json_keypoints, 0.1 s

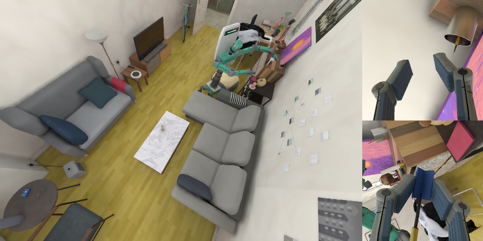R 528 222 1091, 15 90 -41, -51 -29 -81, 20. L 587 708 1215, 76 40 -51, -64 56 -52, 30. Base. Camera 1170 -1967 2538, -33 32 -89, 56 82 8
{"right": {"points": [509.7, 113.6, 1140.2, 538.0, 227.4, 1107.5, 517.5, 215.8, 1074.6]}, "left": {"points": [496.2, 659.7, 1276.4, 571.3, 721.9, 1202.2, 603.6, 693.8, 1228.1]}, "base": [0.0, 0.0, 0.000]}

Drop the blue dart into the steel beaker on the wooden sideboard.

{"right": {"points": [510.1, 171.6, 1136.4, 533.5, 286.9, 1110.5, 520.0, 284.6, 1095.9]}, "left": {"points": [459.0, 618.0, 1279.8, 545.2, 659.3, 1203.1, 572.8, 637.5, 1238.7]}, "base": [-0.2, 0.0, 0.000]}
